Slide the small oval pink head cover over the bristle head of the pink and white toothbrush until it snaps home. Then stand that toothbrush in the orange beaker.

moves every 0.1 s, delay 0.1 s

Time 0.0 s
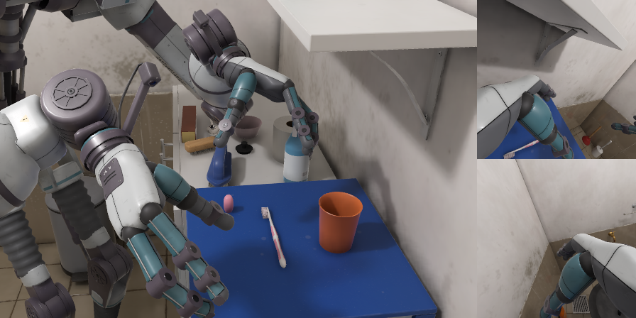C530 R494592355576564489493491401119t521486652i530630654m506630655e353594347 L512591424493560420401502510119t521513652i530370654m506370654e492635559

hold
Ri499500500m500498500
Ri497500500m500476498
Ri494500500m501446482
Ri493500499m502433454
Rm502450448
Rm502478462
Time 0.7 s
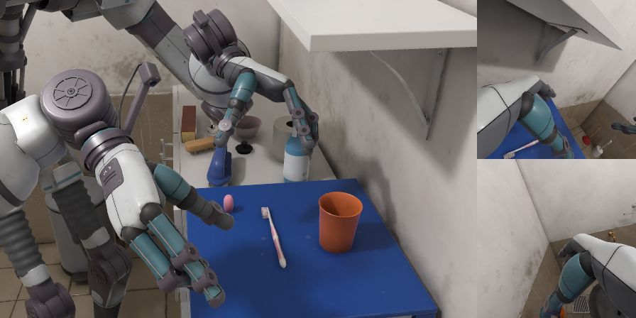C530 R494592355576564489493491401086t521486652i523626654m507560614e353594347 L512590424493560420401502510119t521513652i530370654m506370654e492635559

hold
Rm501498492
Rm500499494
Li499500500m500502500
Li497500500m500524498
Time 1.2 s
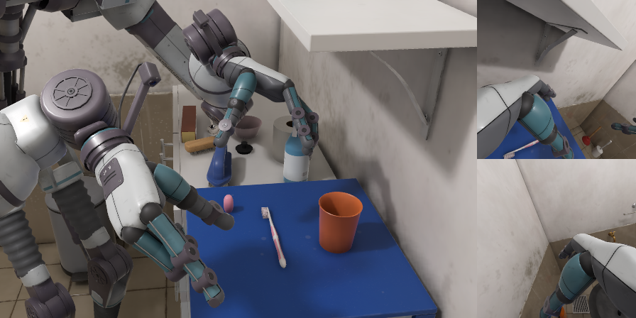C530 R494592355576564489493491401083t521486652i522625654m508554594e353594347 L512590424493560420401502510119t521514652i530370654m506370654e492635559

Li494500500m500554482
Li493500499m502567454
Lm503550448
Lm502522462
hold
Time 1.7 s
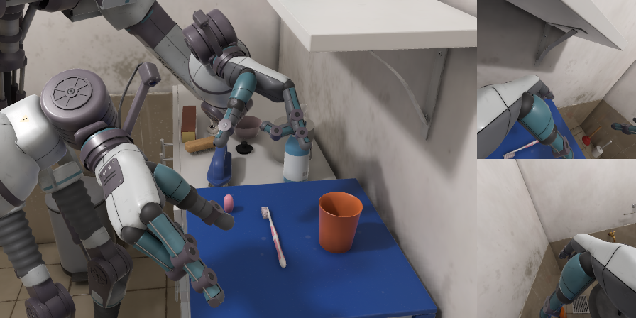C530 R494592355576564489493491401083t521486652i522625654m508554593e353594347 L512590424493560420401502510084t521514652i522374654m508445602e492635559

Lm500502492
Lm500501494
R500502500 L500502500
Re497496502 Le495496505
R500502500e495491504 L500502500e492491509
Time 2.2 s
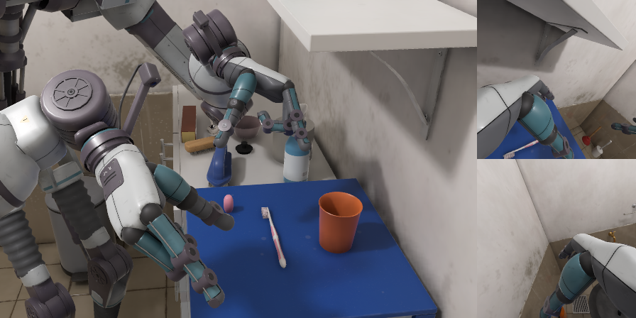C530 R494592355576564489493491401083t521486652i522625654m508554593e353593347 L512591424493560420401502510083t521514652i522375654m508446593e492635559

R500500500e494486506 Le489485513
R499505501e492485507 L499504501e486483515
Re492482508 Le486481515
R499502500e492481508 Le486480515
R500501500e493482508 L500501500e487481513
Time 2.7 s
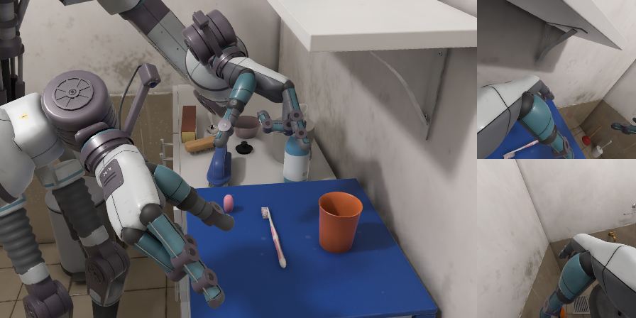C530 R494592355576564489493491401083t521486652i522625654m508554593e349585350 L512591424493559420401502510083t521514652i522375654m508446593e486625566

R500500500e495484508 L500500500e489483510
R500500500e496488506 L500500500e492487507
R500499500e498492504 L500500500e495492504
R500500500
hold
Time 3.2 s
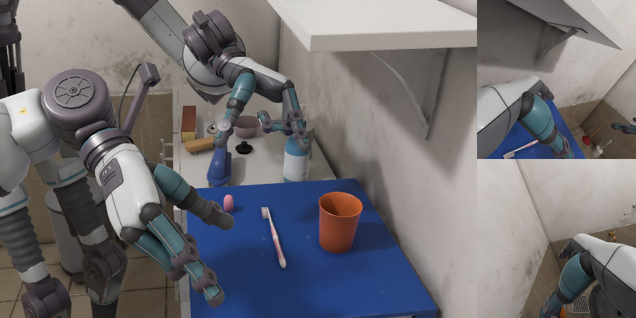C530 R494592355576564489493491401083t521486652i522625654m508554593e347579353 L512590424493559420401502510083t521514652i522375654m508446593e482619570

L500500500
hold
hold
R502500507498496502500t500502501i499497501 L499501504t500498501i499503501
R505502514496491504500t500505501i499494500 L499504507501499500500t500495501i499506500
